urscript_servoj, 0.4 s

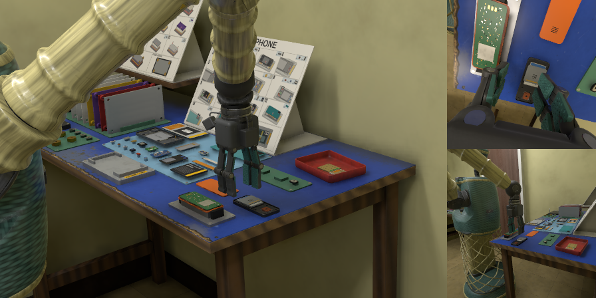R joints 134 23 42 121 119 51 -36, 600 -49 61, 0 0 -100, 96 27 0, 54. Torso joints 511. Base. Camera 60 -1441 645, 32 89 -32, 93 -36 -6
servoj([2.3440, 0.3934, 0.7369, 2.1063, 2.0803, 0.8893, -0.6256])
rq_move(131)
set_torso([0.511])
set_base([0.000, 0.000, 0.0000])

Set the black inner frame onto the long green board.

servoj([2.2982, 0.3943, 0.7176, 2.0453, 2.0585, 0.8863, -0.6665])
set_base([0.000, 0.000, -0.0001])
